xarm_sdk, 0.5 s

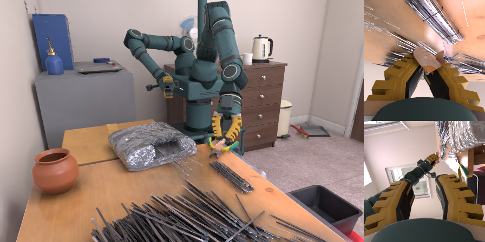R 352 382 864, 21 98 0, 0 0 -100, 33. L 339 847 812, 42 47 -77, -74 67 0, 1. Camera 695 1438 1104, -34 -88 -33, -93 36 -2
right.set_servo_cartesian([351.7, 382.5, 863.8, -90.1, 0.2, -12.0])
right.set_gripper_position(317)
left.set_servo_cartesian([339.1, 847.0, 812.4, 179.8, 39.3, -132.3])
left.set_gripper_position(14)

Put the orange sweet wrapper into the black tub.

right.set_servo_cartesian([351.6, 382.6, 864.1, -90.1, 0.2, -12.0])
right.set_gripper_position(302)
left.set_servo_cartesian([220.7, 872.3, 783.7, 179.6, 40.5, -120.4])
